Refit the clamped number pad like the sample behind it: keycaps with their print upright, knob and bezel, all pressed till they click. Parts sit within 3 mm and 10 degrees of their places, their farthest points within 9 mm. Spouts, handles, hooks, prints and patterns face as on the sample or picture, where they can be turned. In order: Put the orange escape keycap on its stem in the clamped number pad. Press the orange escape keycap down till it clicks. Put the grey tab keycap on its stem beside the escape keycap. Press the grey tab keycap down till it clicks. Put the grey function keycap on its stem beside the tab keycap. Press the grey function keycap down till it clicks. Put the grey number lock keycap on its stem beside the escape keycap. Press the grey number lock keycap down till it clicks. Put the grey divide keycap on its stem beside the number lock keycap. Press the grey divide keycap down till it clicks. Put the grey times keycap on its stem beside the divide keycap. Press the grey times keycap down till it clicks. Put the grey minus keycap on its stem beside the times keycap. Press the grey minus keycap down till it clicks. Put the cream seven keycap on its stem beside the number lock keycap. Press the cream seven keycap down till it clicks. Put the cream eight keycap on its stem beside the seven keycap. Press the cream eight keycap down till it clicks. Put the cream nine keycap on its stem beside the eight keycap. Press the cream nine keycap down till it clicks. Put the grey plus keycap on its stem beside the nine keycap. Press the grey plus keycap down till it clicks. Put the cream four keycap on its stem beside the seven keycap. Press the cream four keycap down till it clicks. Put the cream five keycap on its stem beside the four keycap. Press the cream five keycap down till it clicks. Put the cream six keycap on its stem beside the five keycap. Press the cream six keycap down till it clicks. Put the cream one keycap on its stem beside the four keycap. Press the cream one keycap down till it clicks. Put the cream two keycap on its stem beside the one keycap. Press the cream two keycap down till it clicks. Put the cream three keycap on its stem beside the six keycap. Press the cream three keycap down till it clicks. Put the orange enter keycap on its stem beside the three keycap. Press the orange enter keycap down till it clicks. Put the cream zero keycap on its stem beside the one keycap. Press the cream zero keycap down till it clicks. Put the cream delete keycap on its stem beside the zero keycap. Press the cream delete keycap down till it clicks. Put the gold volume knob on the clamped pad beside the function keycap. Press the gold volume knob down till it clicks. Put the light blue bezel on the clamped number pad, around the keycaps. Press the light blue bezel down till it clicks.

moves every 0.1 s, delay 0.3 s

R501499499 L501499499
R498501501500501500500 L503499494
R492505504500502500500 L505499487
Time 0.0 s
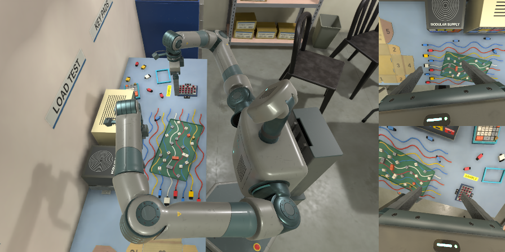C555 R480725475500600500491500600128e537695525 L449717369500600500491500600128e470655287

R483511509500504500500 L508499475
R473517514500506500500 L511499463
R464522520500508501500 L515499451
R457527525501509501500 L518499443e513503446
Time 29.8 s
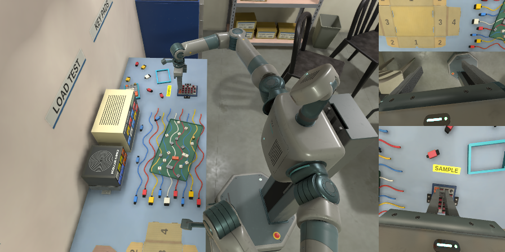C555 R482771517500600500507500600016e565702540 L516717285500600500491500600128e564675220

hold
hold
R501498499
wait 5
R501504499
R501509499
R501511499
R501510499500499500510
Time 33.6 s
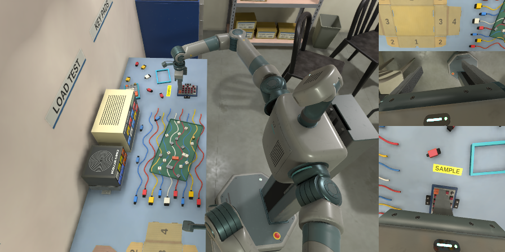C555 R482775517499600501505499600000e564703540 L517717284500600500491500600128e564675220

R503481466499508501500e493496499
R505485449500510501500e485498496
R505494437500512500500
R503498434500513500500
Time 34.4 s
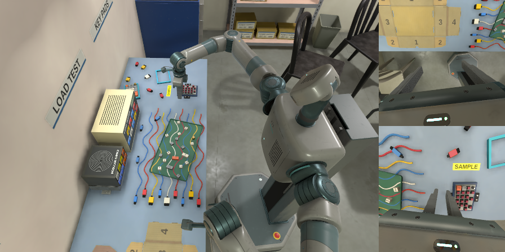C555 R483770491500600501524499597026e555704537 L516717285500600500491500600128e564675220

R504499433499513500500
R504499433499513500500e454511473
R504500433500513500500e452511470
R504500433500513500500e451509467
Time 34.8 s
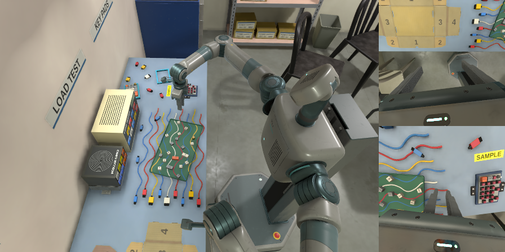C555 R485770472500600501536499593026e546707533 L516717285500600500491500600128e564675220

R503499433500514500500e450512462
R504499433499514500500e451511458
R504499433499513500500
R504500434499513500500
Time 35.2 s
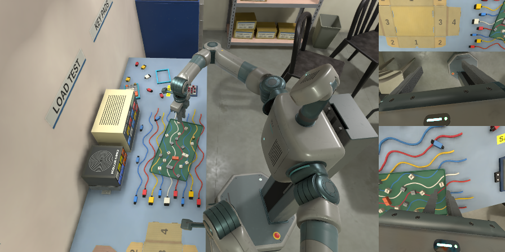C555 R486770449500600501550499587026e530711523 L516717285500600500491500600128e564675220

R504501437499513500500
R503504442500513500500
R503509456500513500500
R503513471500513500500
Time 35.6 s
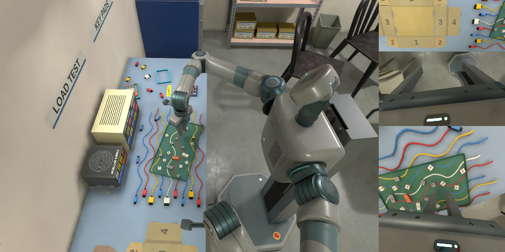C555 R487770427500600501563499578026e514715508 L516717284500600500491500600128e564675220

R502511486
R501506494499505501500
R501502499
hold
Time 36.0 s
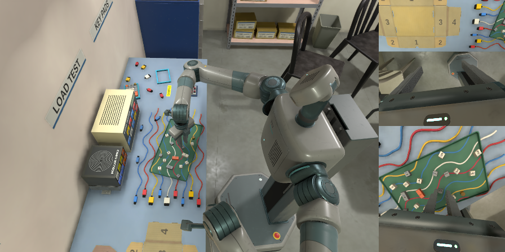C555 R488773412501600501574499567026e504718495 L516717284500600500491500600128e564675220

hold
hold
hold
hold
R501500502
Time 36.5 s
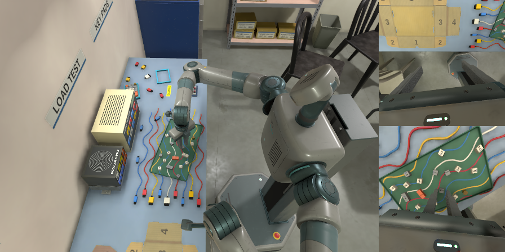C555 R488775411500600500576500565026e504720493 L516717284500600500491500600128e564675220

hold
hold
hold
hold
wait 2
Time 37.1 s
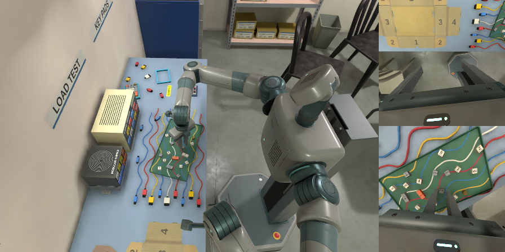C555 R488775412500600500576500565026e504720494 L516717284500600500491500600128e564675220

hold
R500498501500503500500
R499498501500509500500
R499498500500523500500
R500499500500537500500
R501499500500546500500
R501499501500550500500
R501499501500551500500e500501500
